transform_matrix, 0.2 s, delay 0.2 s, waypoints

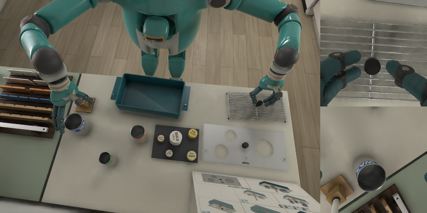R 577 -234 220, 30 -1 -95, 87 -42 28, 126, tips 0 -75 146, 12 74 147, -12 74 147. L 375 489 66, 31 2 -95, 7 -100 0, 31, tips 0 24 146, 12 -24 147, -12 -24 147. Base. Camera 776 124 870, -38 -8 -92, -13 99 -4
right matrix: 0.398 0.867 0.300 0.577 0.910 -0.415 -0.007 -0.234 0.118 0.276 -0.954 0.220; gripper: 0.126; thumb: 0.000 -0.075 0.146; index: 0.012 0.074 0.147; middle: -0.012 0.074 0.147
left matrix: 0.948 0.069 0.310 0.375 0.066 -0.998 0.019 0.489 0.311 0.003 -0.950 0.066; gripper: 0.031; thumb: 0.000 0.024 0.146; index: 0.012 -0.024 0.147; middle: -0.012 -0.024 0.147
base: 0.000 0.000 0.000

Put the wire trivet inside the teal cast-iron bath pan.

right matrix: 0.398 0.867 0.300 0.576 0.909 -0.416 -0.007 -0.234 0.119 0.276 -0.954 0.221
left matrix: 0.947 0.054 0.317 0.375 0.051 -0.999 0.019 0.488 0.317 -0.002 -0.948 0.058; gripper: 0.016; thumb: 0.000 0.016 0.146; index: 0.012 -0.016 0.147; middle: -0.012 -0.016 0.147
